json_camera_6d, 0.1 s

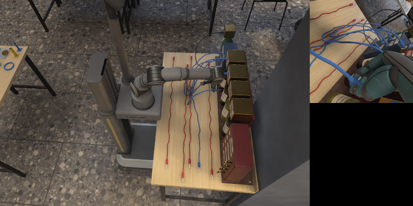R 343 -81 1395, 16 73 67, 11 -69 72, 10, tips 12 27 104, 19 49 106, 4 51 105. Base. Camera 1476, -5 -52 -85
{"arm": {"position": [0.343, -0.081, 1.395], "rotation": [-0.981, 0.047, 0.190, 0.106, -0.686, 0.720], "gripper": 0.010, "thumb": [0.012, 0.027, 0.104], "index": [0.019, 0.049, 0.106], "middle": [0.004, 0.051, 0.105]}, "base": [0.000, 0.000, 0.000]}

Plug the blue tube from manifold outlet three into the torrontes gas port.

{"arm": {"position": [0.348, -0.086, 1.399], "rotation": [-0.981, 0.048, 0.187, 0.103, -0.690, 0.717], "gripper": 0.000, "thumb": [0.014, 0.043, 0.099], "index": [0.017, 0.037, 0.102], "middle": [0.004, 0.047, 0.103]}, "base": [0.000, 0.000, 0.000]}
